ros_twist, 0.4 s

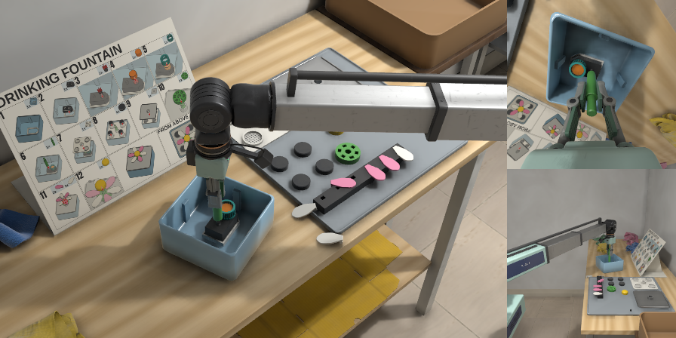R 807 -580 124, -1 0 -100, 76 65 -1, 16. Base. Camera 1320 125 1109, -45 -52 -72, -76 65 0

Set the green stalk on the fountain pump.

twist: {linear: {x: 0.001, y: 0.001, z: -0.013}, angular: {x: 0.03, y: -0.03, z: -0.02}}
gripper: {position: 0.000}
cmd_vel: {linear: {x: 0.000, y: 0.000}, angular: {z: 0.000}}
